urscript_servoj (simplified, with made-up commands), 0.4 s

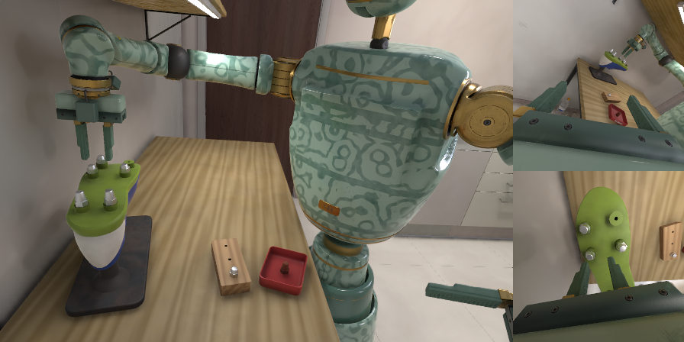R joints 102 48 -84 79 -132 120 117, 566 -334 251, 5 -1 -100, -80 60 -4, 34. L joints 4 66 -5 101 -51 64 -82, 457 302 201, 39 -91 -15, -81 -42 40, 110. Torso joints 317. Base. Camera 780 278 497, -70 -59 -41, -67 74 8
right: servoj([1.7722, 0.8415, -1.4682, 1.3874, -2.3008, 2.0880, 2.0490])
right: rq_move(177)
left: servoj([0.0648, 1.1453, -0.0801, 1.7651, -0.8898, 1.1109, -1.4227])
left: rq_move(0)
set_torso([0.317])
set_base([0.000, 0.000, 0.0000])

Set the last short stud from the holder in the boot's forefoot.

right: servoj([1.7155, 0.9327, -1.4123, 1.8540, -2.3951, 1.8726, 2.2122])
left: servoj([0.0676, 1.1415, -0.0857, 1.7599, -0.8925, 1.1131, -1.4266])
set_torso([0.319])
